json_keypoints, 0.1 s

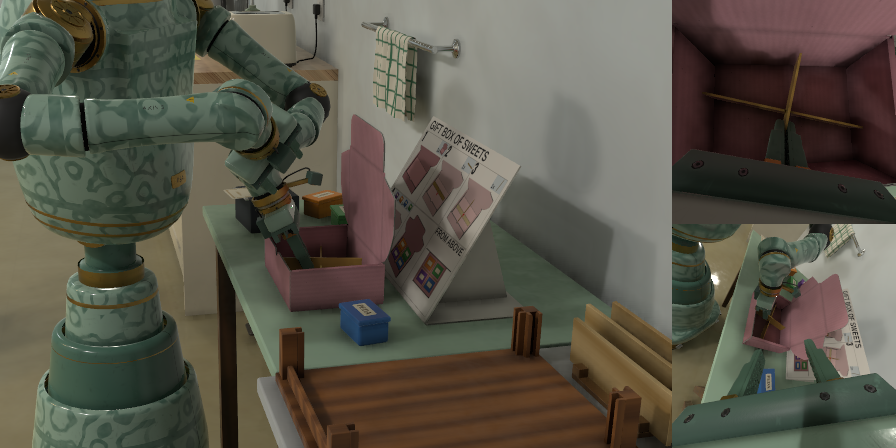R 434 -234 1057, 0 83 -55, 45 49 75, 56. L 398 4 820, 43 13 -89, 29 -96 1, 2. Base. Camera 897 -1561 1412, -26 92 -30, 96 28 1
{"right": {"points": [433.7, -334.3, 1122.8, 416.5, -252.9, 1028.4, 450.6, -215.5, 1085.0]}, "left": {"points": [345.6, -11.1, 927.0, 401.0, -6.2, 820.2, 394.5, 15.0, 820.0]}, "base": [0.0, 0.0, 0.000]}

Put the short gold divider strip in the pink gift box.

{"left": {"points": [345.5, -10.9, 922.1, 400.7, -5.1, 815.2, 394.7, 14.2, 815.1]}, "base": [-0.1, 0.0, 0.000]}
